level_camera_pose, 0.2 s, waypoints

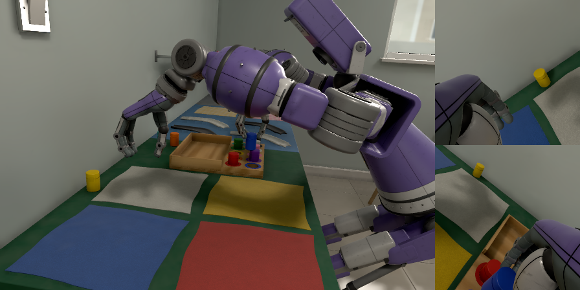R 122 258 970, -1 100 0, -100 -1 9, 27, tips 15 26 124, 21 69 126, 4 68 125, -12 63 122. L -144 222 659, 0 100 0, 99 0 -14, 39, tips 15 -20 124, 21 -74 125, 4 -74 125, -12 -75 122. Base. Camera 385, 2 29 96, 100 -6 0
R531564493499600500400499509027t500500500i500500500m500500500r500500500 L464555415500600500599500486039t500500500i500500500m500500500r500500500 B500500500

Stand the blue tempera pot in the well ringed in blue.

R533570491500600500400499510012t501513497i499490498m500497499r500501500 L464555415500600500599500486040m500501500
